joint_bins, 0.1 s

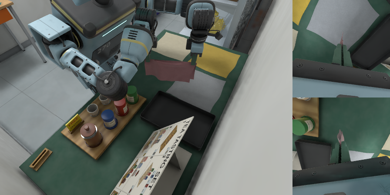R joints 110 7 -65 114 90 -115 78, 358 12 178, 0 1 -100, -45 89 0, 3. L joints 118 24 -72 86 86 -107 -92, 554 113 180, 2 0 -100, 43 -90 1, 2. Torso joints 369. Base. Camera 778 -523 729, -40 48 -78, 80 60 -4

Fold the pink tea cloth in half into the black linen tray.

128 129 128 128 128 128 127 1 128 127 128 127 128 128 127 0 128 132 129 122
